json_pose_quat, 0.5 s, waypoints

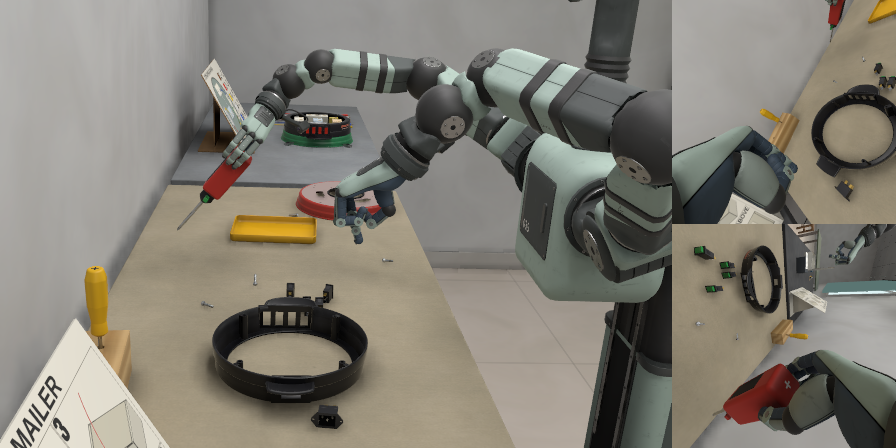R 642 -322 238, 62 0 -78, 1 100 1, 37, tips 13 14 104, 18 64 106, 3 64 106, -10 58 102. L 433 198 273, 1 0 -100, -97 26 0, 0, tips 18 -38 67, 14 -40 105, 5 -37 62, -9 -34 56. Base. Camera 516 1115 611, -5 -94 -33, -100 4 5
{"right": {"position": [0.642, -0.322, 0.238], "rotation": [0.330, 0.009, 0.944, 0.003], "gripper": 0.037, "thumb": [0.013, 0.014, 0.104], "index": [0.018, 0.064, 0.106], "middle": [0.003, 0.064, 0.106], "ring": [-0.010, 0.058, 0.102]}, "left": {"position": [0.433, 0.198, 0.273], "rotation": [0.003, -0.609, 0.793, 0.000], "gripper": 0.000, "thumb": [0.018, -0.038, 0.067], "index": [0.014, -0.040, 0.105], "middle": [0.005, -0.037, 0.062], "ring": [-0.009, -0.034, 0.056]}, "base": [0.000, 0.000, 0.000]}

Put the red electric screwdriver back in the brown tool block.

{"right": {"position": [0.628, -0.327, 0.259], "rotation": [0.192, 0.115, 0.975, 0.003], "gripper": 0.022, "thumb": [0.014, 0.039, 0.098], "index": [0.017, 0.050, 0.102], "middle": [0.003, 0.055, 0.103], "ring": [-0.010, 0.054, 0.101]}, "left": {"position": [0.433, 0.199, 0.274], "thumb": [0.018, -0.038, 0.068]}}
